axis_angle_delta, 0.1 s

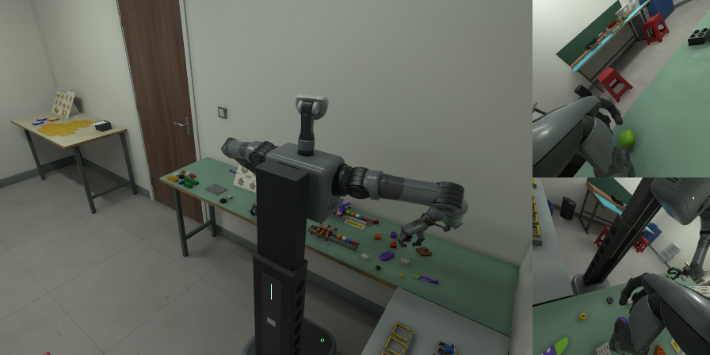R 338 -397 924, -1 0 -100, -57 82 1, 14, tips 17 25 108, 26 67 109, 6 44 75, -13 40 66. L 271 417 798, 0 -1 -100, 96 -29 0, 23, tips 17 -19 108, 26 -74 109, 6 -44 74, -13 -41 66. Base. Camera -986 -601 1889, 70 54 -46, 61 -79 0

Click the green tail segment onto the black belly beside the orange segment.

right position: 0.0 0.0 0.0; thumb: 0.0 0.0 0.0; index: 0.0 0.0 0.0; middle: 0.0 0.0 0.0; ring: 0.0 0.0 -0.1
left position: -0.1 0.0 -0.2; rotation: 0.39 0.25 0.88 0.6; gripper: 2.3; thumb: 0.0 0.0 0.0; index: 0.0 0.0 0.0; middle: 0.0 0.0 0.0; ring: 0.0 0.0 0.0
base: 0.0 0.0 0.0
